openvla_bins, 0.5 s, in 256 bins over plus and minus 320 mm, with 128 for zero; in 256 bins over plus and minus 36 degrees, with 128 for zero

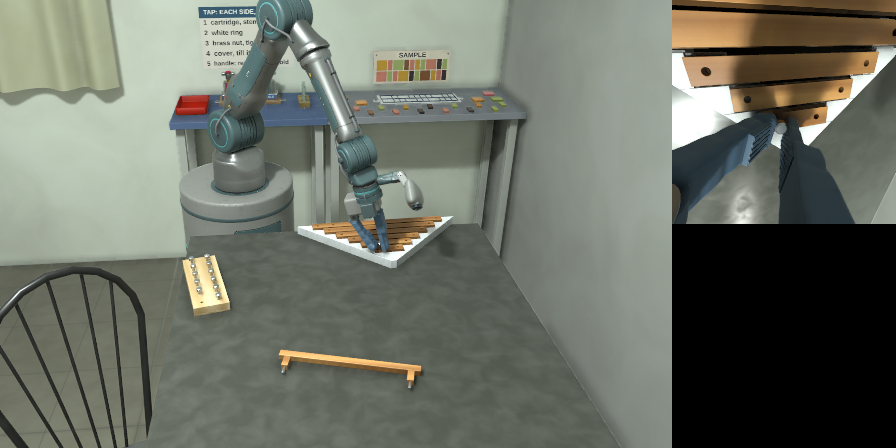R 116 54 1607, 27 88 39, 94 -16 -29, 11. Base. Camera 1584, 0 -89 -46

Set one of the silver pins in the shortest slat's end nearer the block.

128 128 128 129 128 128 73 128 128 128
